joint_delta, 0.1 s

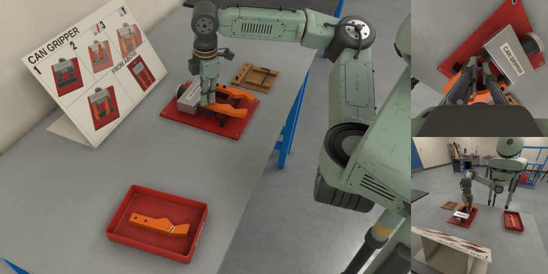R joints 69 111 -80 103 113 -95 -26, 682 -113 81, 0 0 -100, 89 -46 0, 9. Torso joints 591. Base. Camera 185 507 712, 44 -55 -71, -79 -62 -2

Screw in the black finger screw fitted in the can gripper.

R502504502507503501804498
